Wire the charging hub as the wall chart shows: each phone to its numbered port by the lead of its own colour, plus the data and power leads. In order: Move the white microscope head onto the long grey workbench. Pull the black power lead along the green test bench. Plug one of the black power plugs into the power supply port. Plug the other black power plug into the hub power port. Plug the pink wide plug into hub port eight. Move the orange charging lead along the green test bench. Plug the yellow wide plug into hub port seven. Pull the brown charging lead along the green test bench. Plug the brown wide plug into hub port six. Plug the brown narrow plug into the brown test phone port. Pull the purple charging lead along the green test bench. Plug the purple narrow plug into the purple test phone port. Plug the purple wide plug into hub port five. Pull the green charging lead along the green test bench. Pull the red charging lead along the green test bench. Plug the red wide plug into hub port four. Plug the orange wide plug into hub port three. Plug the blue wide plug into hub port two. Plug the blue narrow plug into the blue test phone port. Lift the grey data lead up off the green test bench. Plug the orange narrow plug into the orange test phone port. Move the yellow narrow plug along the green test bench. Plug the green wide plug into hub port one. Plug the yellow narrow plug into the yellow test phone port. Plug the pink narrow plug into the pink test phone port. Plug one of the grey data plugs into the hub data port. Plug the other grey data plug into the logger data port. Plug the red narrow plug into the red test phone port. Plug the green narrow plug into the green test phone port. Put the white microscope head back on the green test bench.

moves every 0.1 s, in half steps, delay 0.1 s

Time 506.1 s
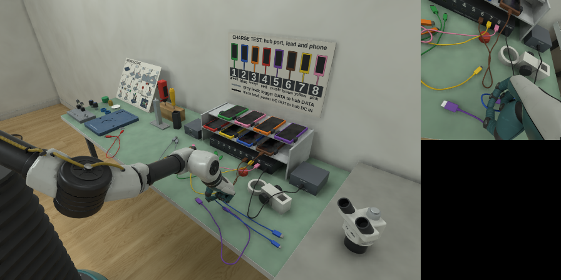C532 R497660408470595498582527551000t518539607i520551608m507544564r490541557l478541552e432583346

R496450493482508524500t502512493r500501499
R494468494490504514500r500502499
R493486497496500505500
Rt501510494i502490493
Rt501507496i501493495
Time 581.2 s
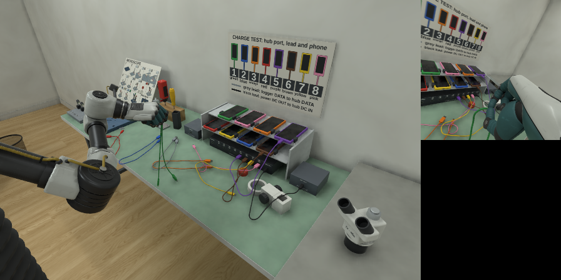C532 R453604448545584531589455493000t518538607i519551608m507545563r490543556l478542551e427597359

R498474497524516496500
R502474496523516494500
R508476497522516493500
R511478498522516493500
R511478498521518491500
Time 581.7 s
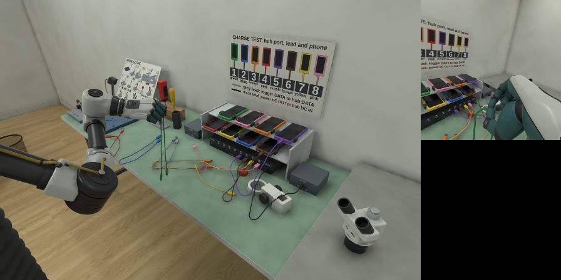C532 R455598447554574540584455470000t518538607i519551608m507545563r490543556l478542551e424600362

R511480498519516489500
R506488498513510494500
hold
hold
hold
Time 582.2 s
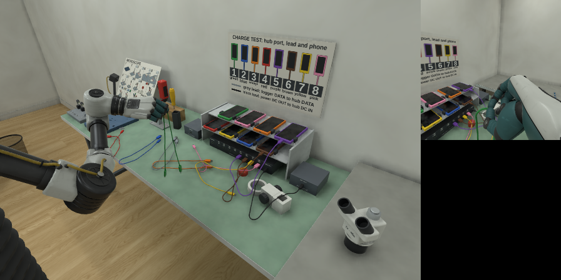C532 R457595447561566543579455457000t518538607i519551608m507545563r490543556l478542551e421603364

hold
hold
hold
hold
hold
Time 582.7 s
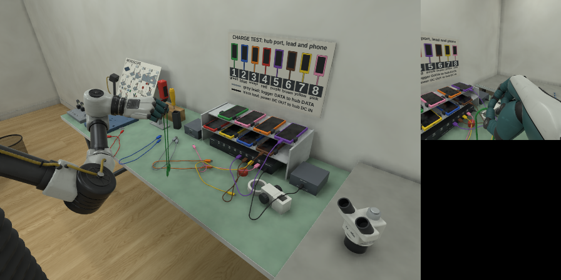C532 R457595447561567543579455457000t518538607i519551608m507545563r490543556l478542551e421603364

hold
hold
hold
hold
hold
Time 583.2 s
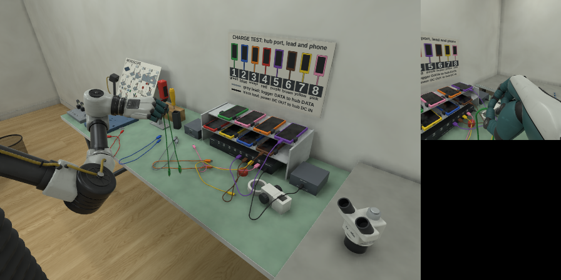C532 R457595447561567543579455458000t518538607i519551608m507545563r490543556l478542551e421603364

hold
hold
hold
hold
hold
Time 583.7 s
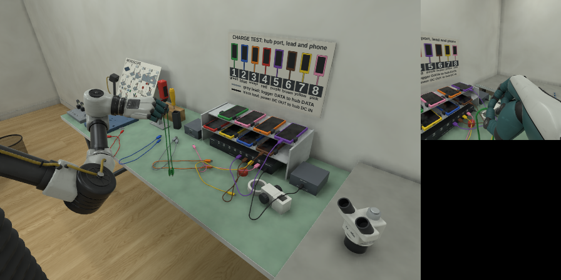C532 R457595447561567543579455458000t518538607i519551608m507545563r490543556l478542551e421603364

hold
hold
hold
hold
hold
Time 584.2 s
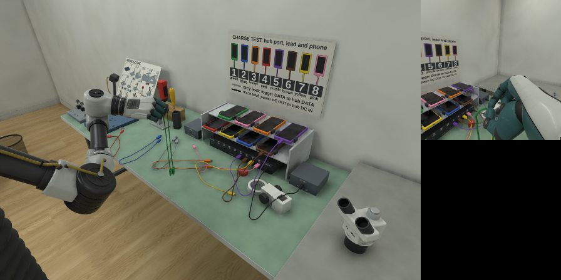C532 R457595447561567543579455458000t518538607i519551608m507545563r490543556l478542551e421603364

hold
hold
hold
hold
hold
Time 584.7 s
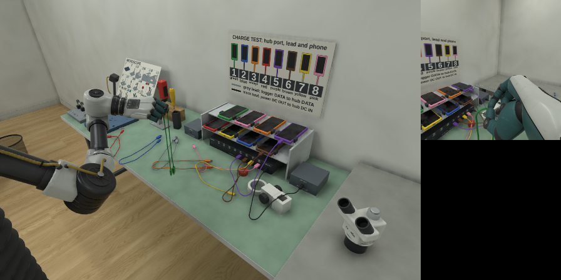C532 R457595447561567543579455458000t518538607i519551608m507545563r490543556l478542551e421603364

hold
hold
hold
hold
R504512499
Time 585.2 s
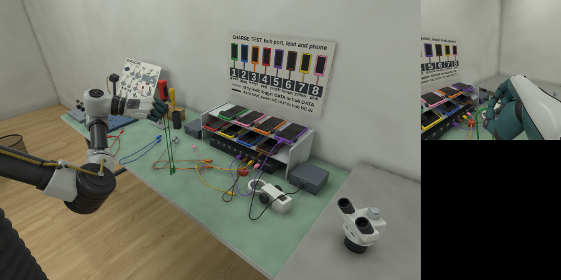C532 R457595447561567543579455458000t518538607i519551608m507545563r490543556l478542551e421603364

R510528501500502500500
R513538501500504500500
R514540500500506500500
R517540496499506498500
R519536489498506501500
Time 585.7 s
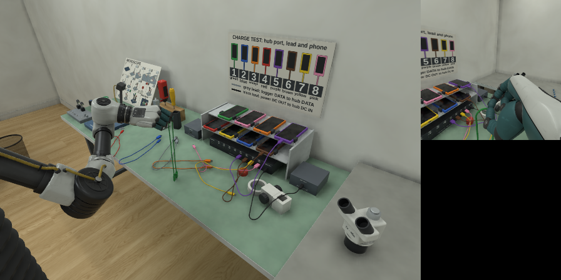C532 R461604447562567541577455455000t518538607i519551608m507545563r490543556l478542551e419605363

R524530482497504502500
R527522475495504503500
R528518470493504504500
R527512468493504504500
R527512468491506504500
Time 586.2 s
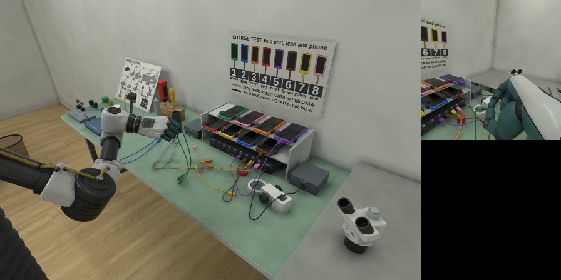C532 R468612441562570535576455454000t518538607i519551608m507545563r490543556l478542551e424602357

R528516467489506505500
R530522466488508508500
R532526465485510510500
R533534463482512512500
R534540461479512512500
